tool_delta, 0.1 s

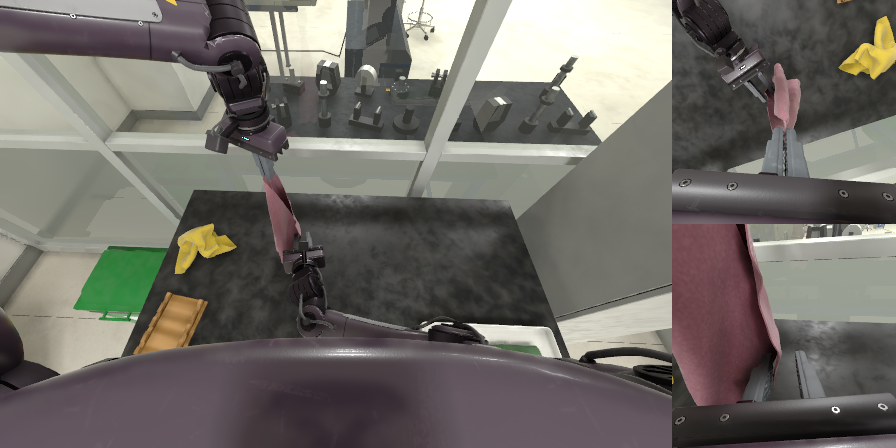R -102 682 375, -16 38 91, 99 0 17, 25. L -149 407 387, 0 100 0, -88 0 47, 2. Base. Head 0 58. Camera 1622, 0 85 53, 100 0 0

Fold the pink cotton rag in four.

R501501500500500500478 L500500500500500500499 B500500500
